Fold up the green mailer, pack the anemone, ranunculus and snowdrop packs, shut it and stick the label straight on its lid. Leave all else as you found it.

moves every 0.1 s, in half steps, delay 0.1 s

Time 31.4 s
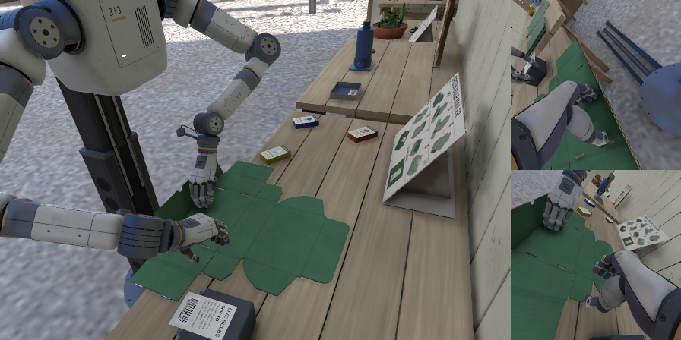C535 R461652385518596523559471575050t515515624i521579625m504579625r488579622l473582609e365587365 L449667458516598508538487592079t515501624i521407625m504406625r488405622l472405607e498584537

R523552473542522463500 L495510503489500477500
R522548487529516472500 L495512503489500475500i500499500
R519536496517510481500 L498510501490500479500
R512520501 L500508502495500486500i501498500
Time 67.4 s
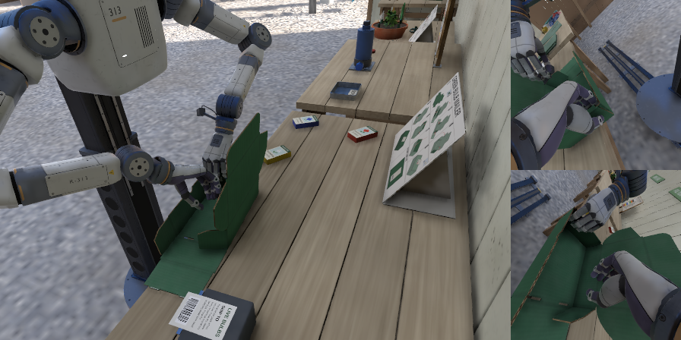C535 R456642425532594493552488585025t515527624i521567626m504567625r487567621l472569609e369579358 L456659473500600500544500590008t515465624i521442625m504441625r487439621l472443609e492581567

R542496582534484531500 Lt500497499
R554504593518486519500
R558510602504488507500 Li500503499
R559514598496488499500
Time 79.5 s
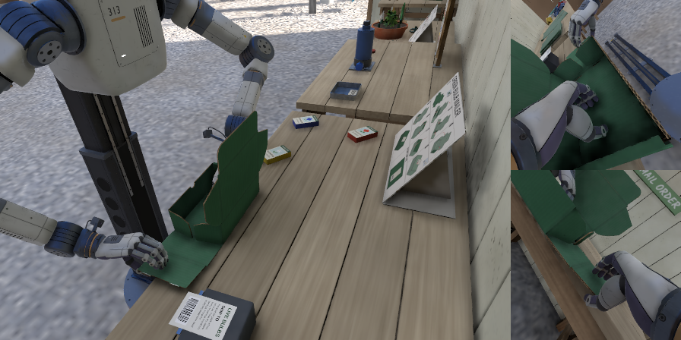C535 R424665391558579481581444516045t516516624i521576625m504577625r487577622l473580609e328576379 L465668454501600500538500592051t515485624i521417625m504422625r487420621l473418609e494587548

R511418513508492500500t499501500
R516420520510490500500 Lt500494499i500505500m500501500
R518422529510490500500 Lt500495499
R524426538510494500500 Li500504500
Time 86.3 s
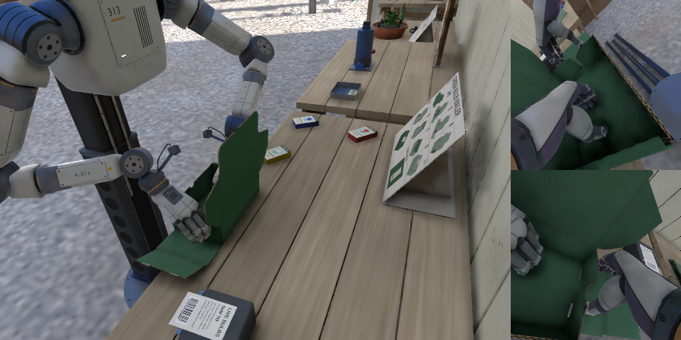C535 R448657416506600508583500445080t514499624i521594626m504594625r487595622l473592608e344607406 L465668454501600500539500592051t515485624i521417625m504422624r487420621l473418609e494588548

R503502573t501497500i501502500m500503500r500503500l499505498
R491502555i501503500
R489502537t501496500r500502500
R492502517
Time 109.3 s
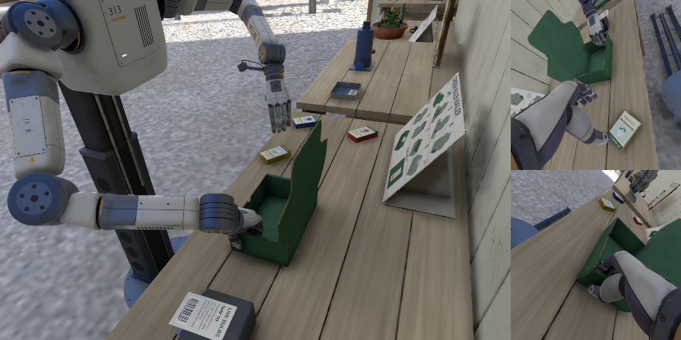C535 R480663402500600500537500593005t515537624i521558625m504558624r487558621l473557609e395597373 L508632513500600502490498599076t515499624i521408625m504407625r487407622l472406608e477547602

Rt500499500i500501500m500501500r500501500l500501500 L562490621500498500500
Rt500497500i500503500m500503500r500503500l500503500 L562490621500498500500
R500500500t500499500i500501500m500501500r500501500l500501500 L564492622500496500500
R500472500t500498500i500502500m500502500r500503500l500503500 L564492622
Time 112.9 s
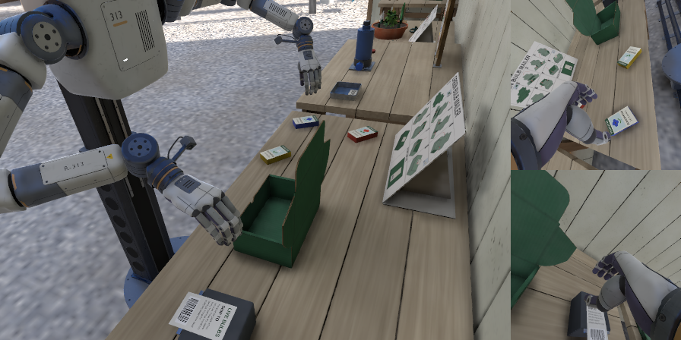C535 R476624371534591478577460450046t515516624i521577625m504577625r487578621l473580610e364585360 L539633574500600502485498599076t515499624i521408625m504407625r487407622l472406608e469545608

R500554500e500550502 L502554500e502550499
R500552500e500550502 L500550500e500550500
R500546500e500546500 L500546502e500546500
R500544500e500544500 L500544500e500544500
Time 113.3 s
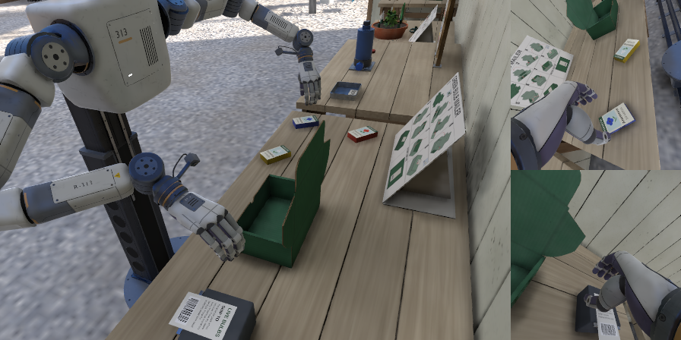C535 R476634371534591478577460450046t515516624i521577625m504577625r487578621l473580610e364595361 L539644574500600502485498599076t515499624i521408625m504407625r487407622l472406608e470555607

R500540500e500542498 L500540500e500542500
R500530500e501538496 L498530500e495538503
Re501522496 L500512500
hold
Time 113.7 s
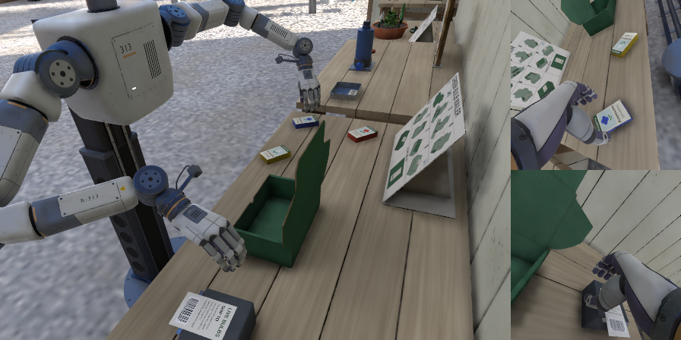C535 R476640371534591478577460450046t515516624i521577625m504577625r487578621l473580610e364602360 L539650574500600502485498599076t515499624i521408625m504407625r487407622l472406608e469562608

hold
hold
hold
L500508500
L500532498498500501500
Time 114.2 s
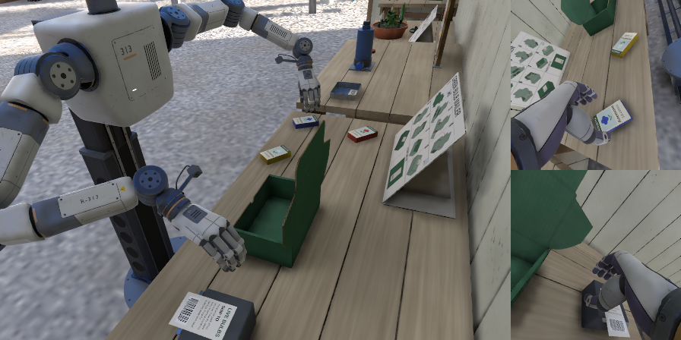C535 R476640371534591478577460450046t515516624i521577625m504577625r487578621l473580610e364602360 L539650574500600502485498599076t515499624i521408625m504407625r487407622l472406608e469562608

L503560497496500501500t500494500i500505500m500505500r500504500l500505502
L503576497
L502572499498500500500i500505500m500505500r500504500
L500556498t500496500i500501500m500501500r500503500
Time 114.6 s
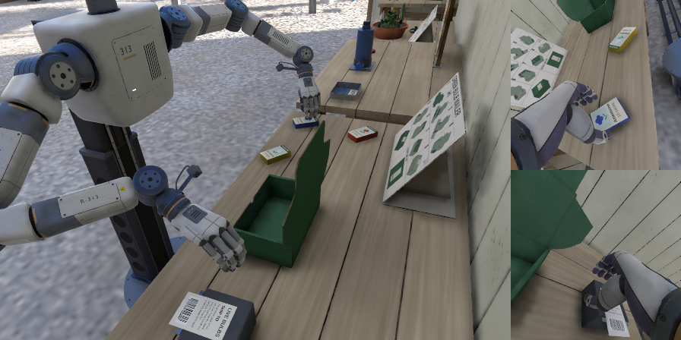C535 R476640371534591478577460450046t515516624i521577625m504577625r487578621l473580610e364602360 L539661573499600500485500599067t515494624i521412625m504412625r487410622l472410609e474568604

L500538500t500491500i500504500m500502500
L500520500t500500501i500501500m500501500l500499500
Lt500502500
Lt500504500
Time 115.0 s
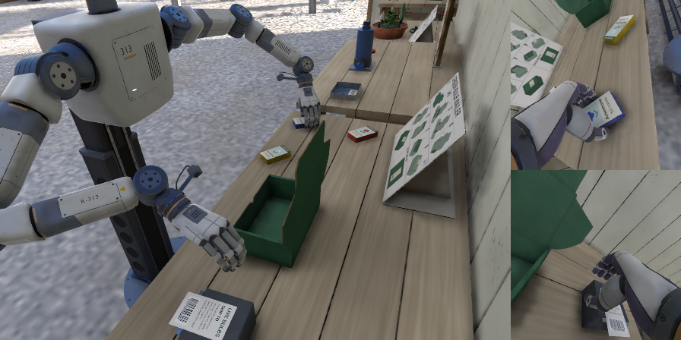C535 R476640371534591478577460450046t515516624i521577625m504577625r487578621l473580610e364602360 L539668573500600500485500599061t515490625i521415625m504414625r487413622l472411609e476571603

Lt500497500i500505500m500505500r500504500l500503500
Li500505500l500503500
Lt500496500i500505500m500505500r500505500l500502500
Lt500497500i500505500m500505500r500505500l499498499
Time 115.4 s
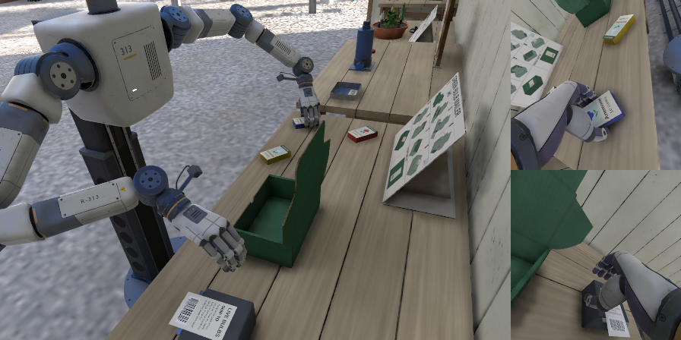C535 R476640371534591478577460450046t515516624i521577625m504577625r487578621l473580610e364602360 L539668573500600500485500599056t515489625i521419625m504418625r487416622l473417611e476571603

Lt500496500i500505500m500505500r500505500l499497498
Lt500501500i500499500m500502500r500505500l499497498
Lt500496500i500501500m500500499r500505500l499505498
Lt500491499i500503499
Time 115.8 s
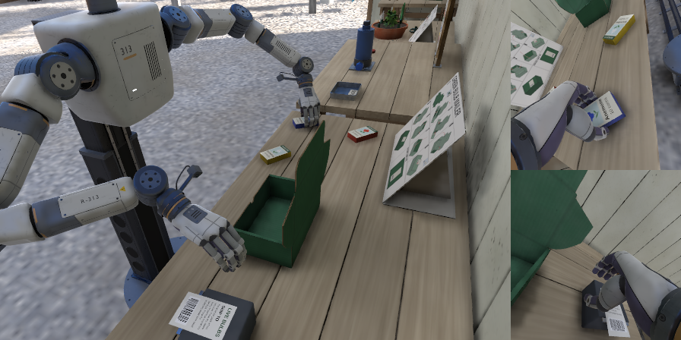C535 R476640371534591478577460450046t515516624i521577625m504577625r487578621l473580610e364602360 L539668573500600500485500599054t515490625i521420626m504421625r487422622l473418611e476571603

Lt500487498i500506499m500502499r500502499
Lt500488499r500503499
Lt500488499i500507500m500504500l500502500
Lr501503500
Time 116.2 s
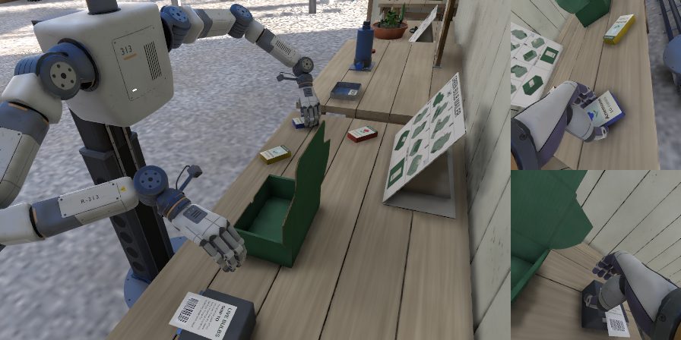C535 R476640371534591478577460450046t515516624i521577625m504577625r487578621l473580610e364602360 L539668573500600500485500599051t516487624i521421625m504421625r487422622l472423609e476571603

L500496500
L500484500
L500472500
L500464500
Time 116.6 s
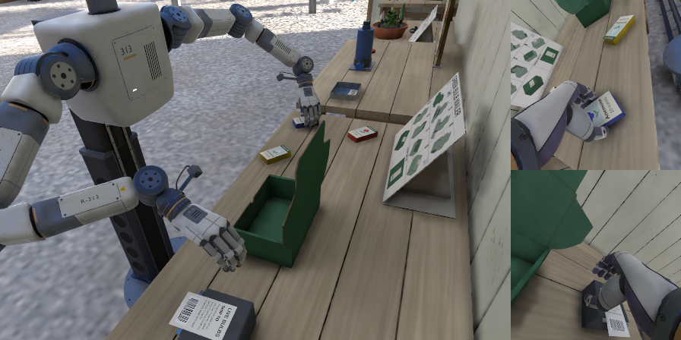C535 R476640371534591478577460450046t515516624i521577625m504577625r487578621l473580610e364602360 L539666573500600500485500599051t516487624i521421626m504421625r488422622l473424609e475569604

L500464500
L500476500
hold
hold
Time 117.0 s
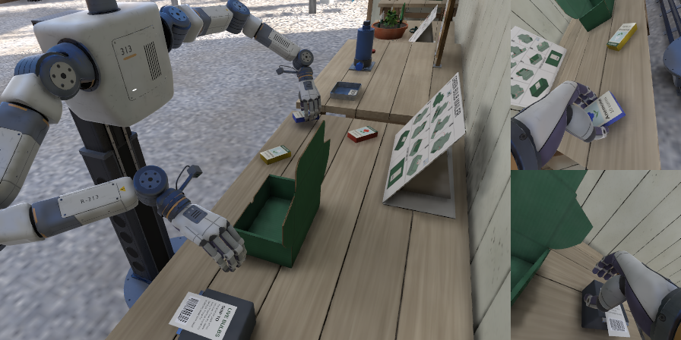C535 R476640371534591478577459450046t515516624i521577625m504577625r487578621l473580610e364602360 L539660573500600500485500599051t516487624i521421626m504421625r488422622l473424609e473567605

L500500500
hold
L498476491500502500500
L497436477500508500500
L493406451500512500500t499488499
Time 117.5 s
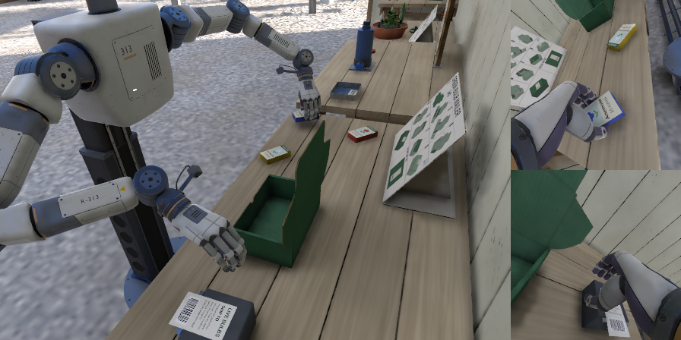C535 R476640371534591478577460450046t515516624i521577625m504577625r487578621l473580610e364602360 L539658572499600500486500599051t516488624i521421626m504421625r488422622l473424609e472565606

L488400421500516500500
L478424394500516500500
L470460376500514500500
L465488362500514502500
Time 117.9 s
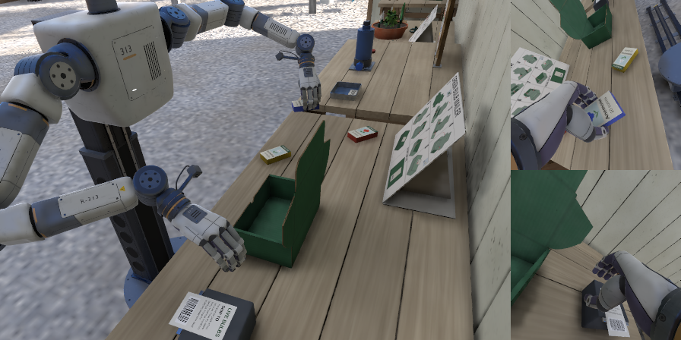C535 R476640371534591478577459450046t515516624i521577625m504577625r487578621l473580610e364602360 L536641556500600500496500600051t516488625i521421626m504422625r488422622l473424609e470561607

L463500358498514501500
L463502358498514500500e544520471
L463500360498512500500e550524462
L463498360500512500500
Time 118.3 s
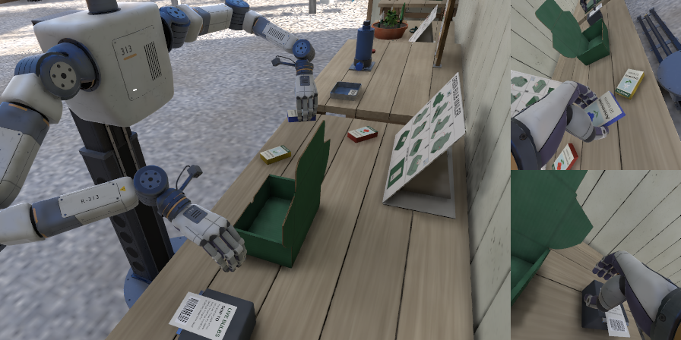C535 R476640371534591478577460450046t515516624i521577625m504577625r487578621l473580610e364602360 L529640527500600500506500600051t516488625i521421626m504422625r488422622l473424609e478566602

L462502357500512500500
L463502358500514500500
L462500357498514500500
L461500359498514500500e565528415
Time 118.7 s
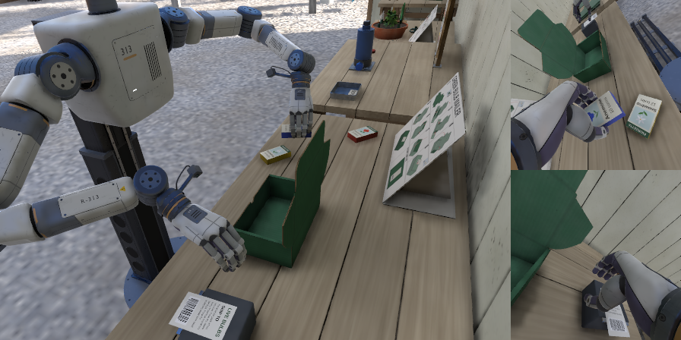C535 R476640371534591478577460450046t515516624i521577625m504577625r487578621l473580610e364602360 L522641499499600500515500599051t516488625i521421626m504422625r488422622l473424609e491573589

L462500357498512500500e564528402
L462500357500512500500e562524391
L463502360500512500500e553526387
L463502360500514500500e547522378
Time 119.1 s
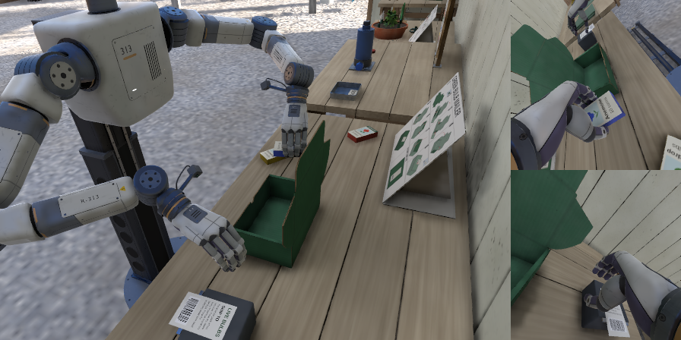C535 R476640371534591478577460450046t515516624i521577625m504577625r487578621l473580610e364602360 L514641471499600500523500597051t516488625i521421626m504422625r488422622l473424609e503579568

L462500357498514500500e539520369
L462500357498514500500e527520367
L462500357498512500500e517514364
L463502360500512500500
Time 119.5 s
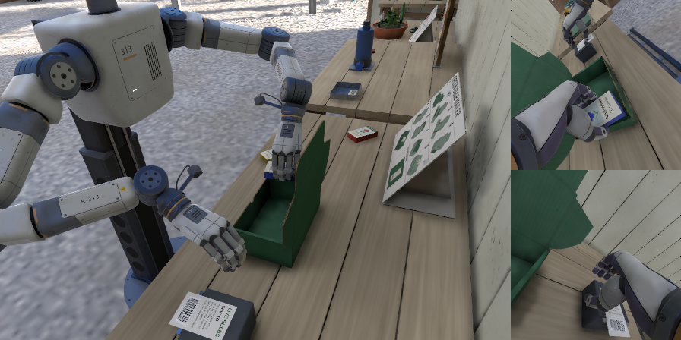C535 R476640371534591478577460450046t515516624i521577625m504577625r487578621l473580610e364602360 L507641442499600500533500594051t516488625i521421626m504422625r488422622l473424609e510582541

L464508364500512498500
L470526384498512500500
L476556416498508500500
L488580456
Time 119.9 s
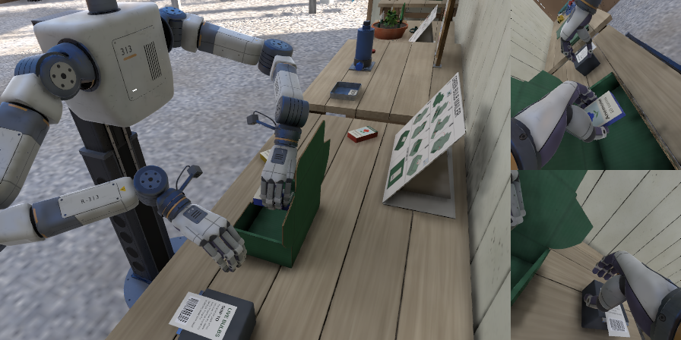C535 R476640371534591478577460450046t515516624i521577625m504577625r487578621l473580610e364602360 L500645417499600500540500591051t516488625i521421626m504422625r488422622l473424609e507587516

L495586485e478538472
L500578498
L502564500
L500550502
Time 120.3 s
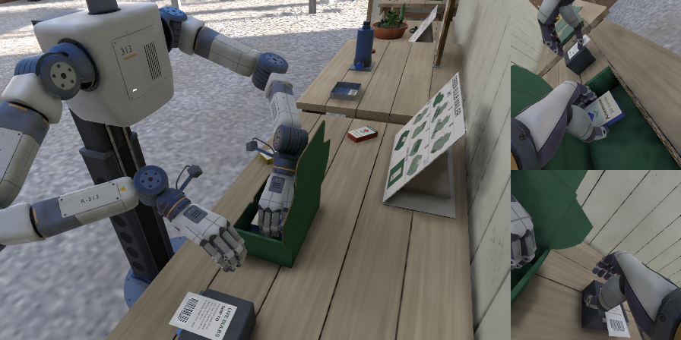C535 R476640371534591478577460450046t515516624i521577625m504577625r487578621l473580610e364602360 L499660413499600500541500591051t516488625i521421626m504422625r488422622l473424609e502594512

L500534500
L500522500
Lt498488499m501503499r500503499
hold
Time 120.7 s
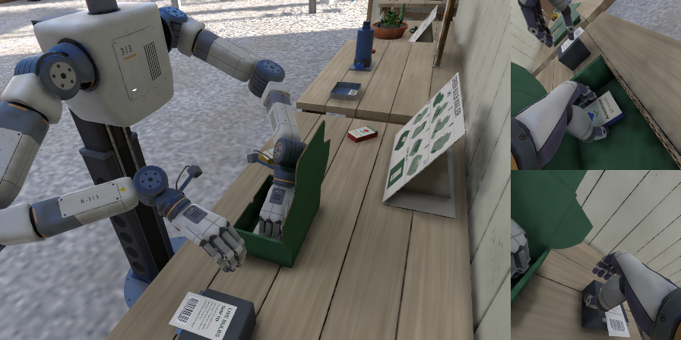C535 R476640371534591478577460450046t515516624i521577625m504577625r487578621l473580610e364602360 L499667413499600500541500591051t516488625i521421626m504422625r488422622l473424609e501597511

hold
Lt499494500i500503500m500502500r500501500
Lt501500500i500499500m499500500r500500501
Lt501502500i500497500m500498500r500498500l500498500
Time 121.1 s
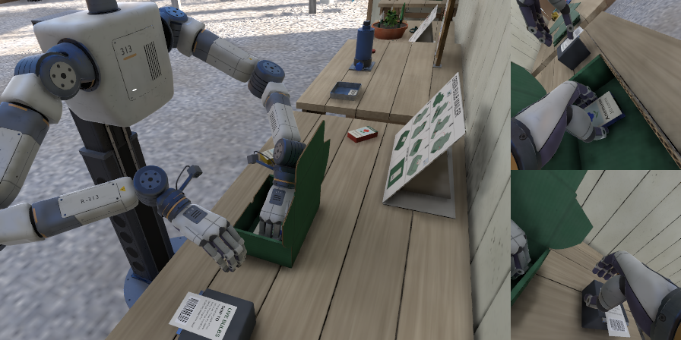C535 R476640371534591478577460450046t515516624i521577625m504577625r487578621l473580610e364602360 L499667413499600500541500591052t515489625i521422626m504422625r487422622l473424609e501597511

Lt501504500i500495500m500495500r500496500l500495500
Lt500506500i500491500m500492500r500490500l500488500
Lt499504500i500493500l501491500
Li500496500
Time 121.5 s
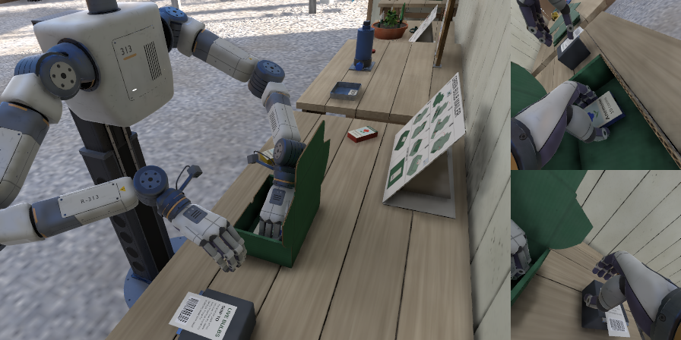C535 R476640371534591478577460450046t515516624i521577625m504577625r487578621l473580610e364602360 L499667413499600500541500591064t516494625i521414626m504415625r487415622l473415609e501597511

Lr500499499l500499500
Lt500499500
L500498500i500501500l499499500
L500472500t500504500i500496500m500495501r500495500l499493498
L500430502
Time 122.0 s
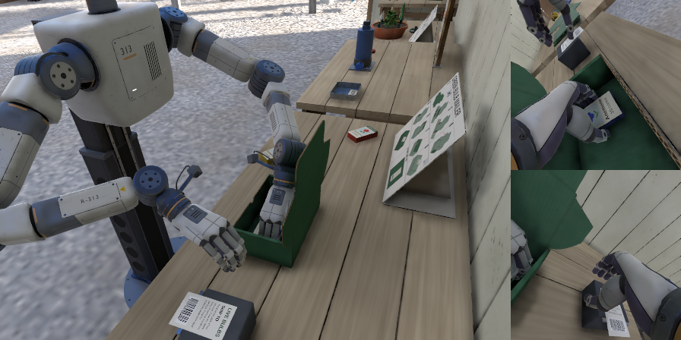C535 R476640371534591478577460450046t515516624i521577625m504577625r487578621l473580610e364602360 L499666413499600500541500591068t515495625i521412626m504412625r487411621l472411609e501597512

L503394513m500496500e534442529
L510382535500496498500e541430551
L527402568501488496500r500499500
L544442603499482494500
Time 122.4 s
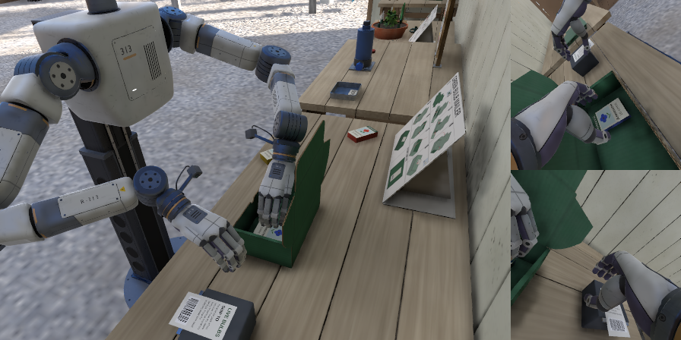C535 R476640371534591478577460450046t515516624i521577625m504577625r487578621l473580610e364602360 L501645420501600500538500593075t515498625i521408626m504408625r487408622l472406607e508585522

L553474625500478492500
L557490635500478492500e502474638
L557492633500478492500
L558494631502476492500
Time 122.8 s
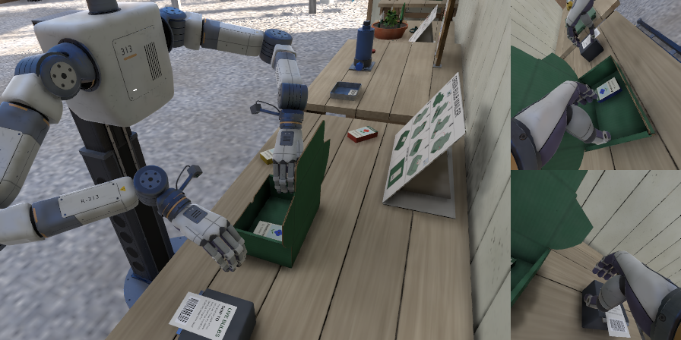C535 R476640372534591478577459450046t515516624i521577625m504577625r487578621l473580610e364602360 L513641445507600500523499597075t515498625i521408626m504408625r487407622l472406607e509579549

L557492633502476492500
L557494633500478492500
L562496632500478490500e456472609
L569500627500478490500e455470594
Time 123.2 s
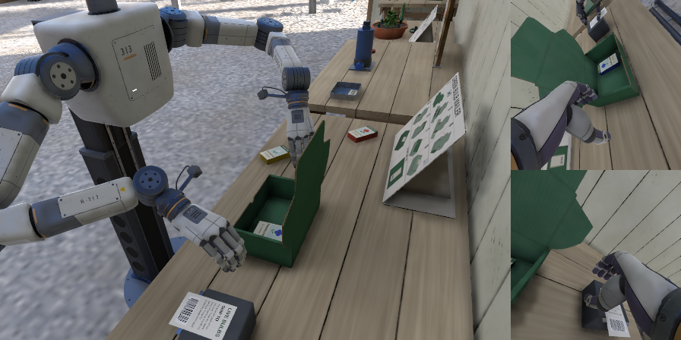C535 R476640371534591478577459450046t515516624i521577625m504577625r487578621l473580610e364602360 L524639472513599501507498600075t515498625i521408626m504408625r487407622l472406607e502575573

L579502617502478492500
L591510610502478492500
L601512602502480492500
L606516601500480492500
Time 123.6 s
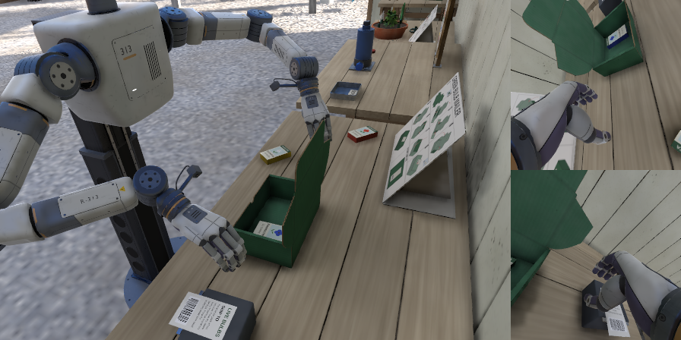C535 R476640371534591478577460450046t515516624i521577625m504577625r487578621l473580610e364602360 L542641495518598504492497600075t515498625i521408626m504408625r487407622l472406607e494572585

L606514599500480492500
L606516599500480492500
L604514598500480492500e497500503
L604516598500480492500e503502497
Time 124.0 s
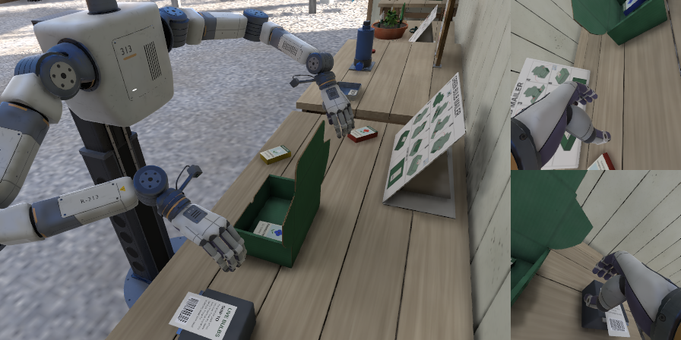C535 R476640371534591478577459450046t515516624i521577625m504577625r487578621l473580610e364602360 L563644515523597507478498598075t515498625i521408626m504408625r487407622l472406607e492572588

L606512599500480492500
L604514598502480492500
L595514592502482492500
L581512575502486492500
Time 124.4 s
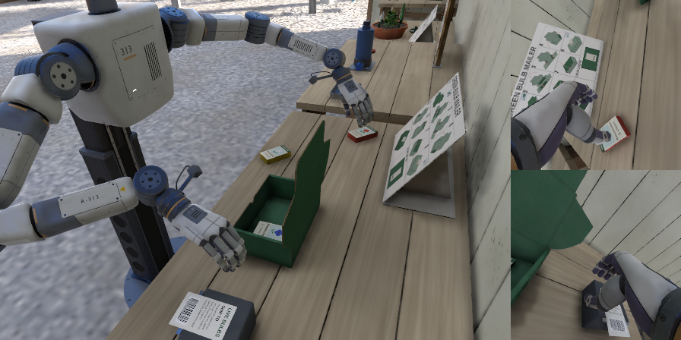C535 R476640371534591478577460450046t515516624i521577625m504577625r487578621l473580610e364602360 L584646535526596510465500594075t515498625i521408626m504408625r487407622l472406607e494575584

L556508550499490494500
L526504522
hold
hold
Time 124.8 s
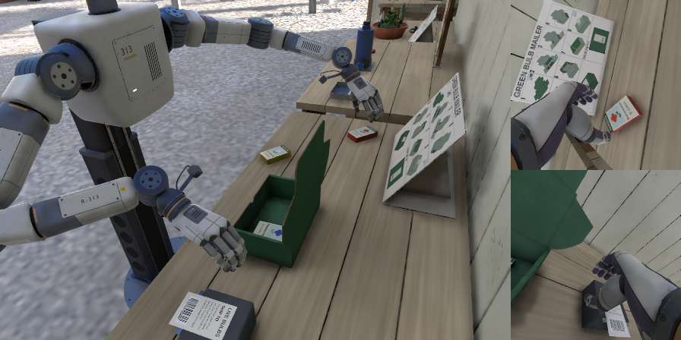C535 R476640371534591478577460450046t515516624i521577625m504577625r487578621l473580610e364602360 L591647541528595511461501592075t515498625i521408626m504408625r487407622l472406607e496578581

hold
L500524500
L500550500
L499570498502502500500
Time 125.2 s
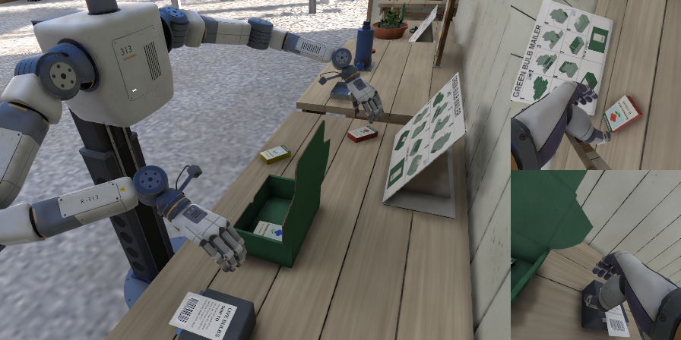C535 R476640371534591478577459450046t515516624i521577625m504577625r487578621l473580610e364602360 L591652541528595511461501592075t515498625i521408626m504408625r487407622l472406607e496580580

L499572498t500496500i500503500m500505500r500505500l500505502e509534469
L499566498500502500500e507532469
L498554500m500505500r500505500
L498540500t500497500i500503500m500502500
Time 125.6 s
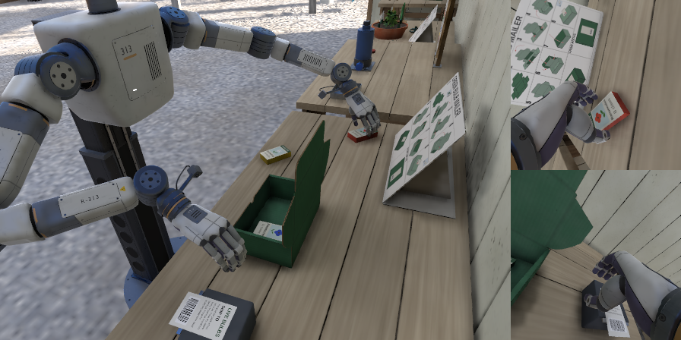C535 R476640371534591478577460450046t515516624i521577625m504577625r487578621l473580610e364602360 L590665541528595511462500593068t515495625i521411626m504413625r487412622l472410609e497587574

L498530500i500500499
Lt500493500i500503500m500502500
L500506500t500499500i500499500m500501500
Li500501500m500499500
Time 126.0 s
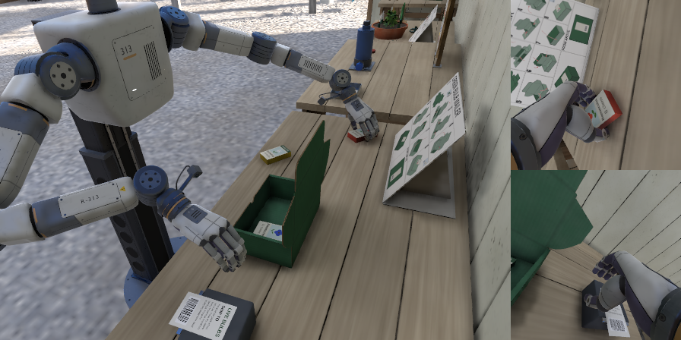C535 R476640371534591478577460450046t515516624i521577625m504577625r487578621l473580610e364602360 L590668541529595511462501593062t515491625i521412626m504415625r487413622l472411609e497589572

Lt500497500i500504500m500505500r500505500l500503500
Lt500497500
Lt500496500i500505500r500505500l500503500
Lt500496500i500505500m500505500r500505500l500504500
Li500505500m500505500r500505500l500504500
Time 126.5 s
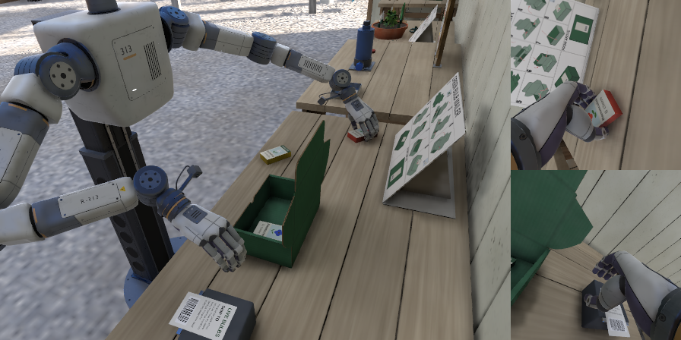C535 R476640371534591478577460450046t515516624i521577625m504577625r487578621l473580610e364602360 L590668541529595511462501593056t515488625i521416625m504419625r487418622l472414609e497589572

Lt500502500i500505500m500500499r500505500l500504500
Li501505500m500499500r501500500l500504500
Li501505500r500499500l500504500
Li500505500l500504500
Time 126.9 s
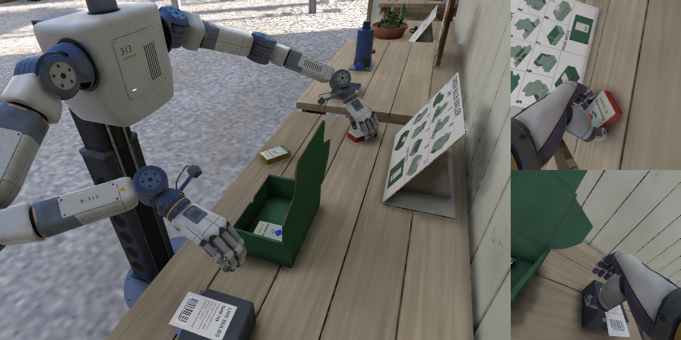C535 R476640371534591478577460450046t515516624i521577625m504577625r487578621l473580610e364602360 L590668541529595511462501593055t515490625i521420625m504420625r488421622l473420609e497589572

L500502500i500505500l500504500
Lt500498500i500501500m500501500l500501500
Lt500493500i500502500m500502500r500501500
Lt500489499i500504499m500503499
Lt500488499i500506499m500503499r500502500
Li500507499
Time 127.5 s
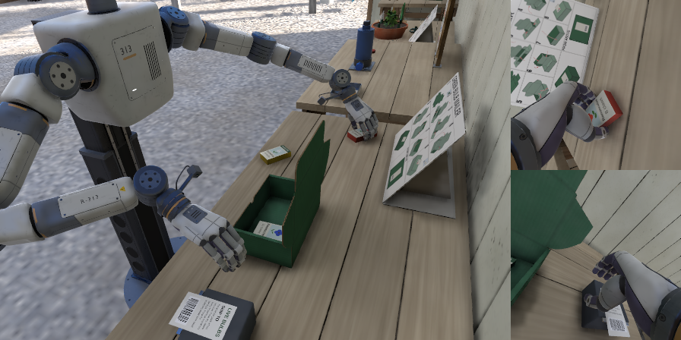C535 R476640371534591478577460450046t515516624i521577625m504577625r487578621l473580610e364602360 L590668541529595511462501593051t515487625i521421625m504421625r487421622l473423609e497589572

Lt500489499i500509500m500505500l500502500
Lr500502500
Li500509499
L500494500
L500480500
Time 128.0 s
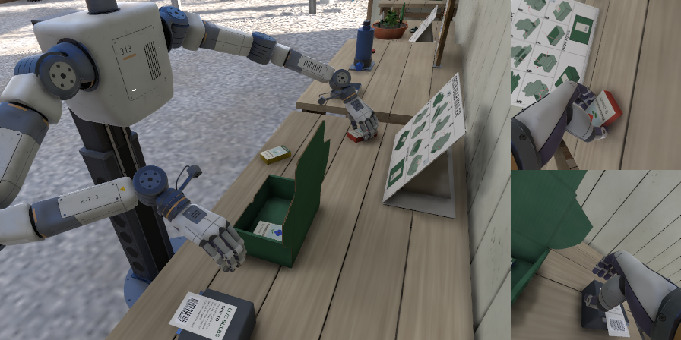C535 R476640371534591478577460450046t515516624i521577625m504577625r487578621l473580610e364602360 L590668541528595511462501593051t515488625i521422625m504422626r487422622l473425609e497589572

L502466500
L500460500
L500468500
hold
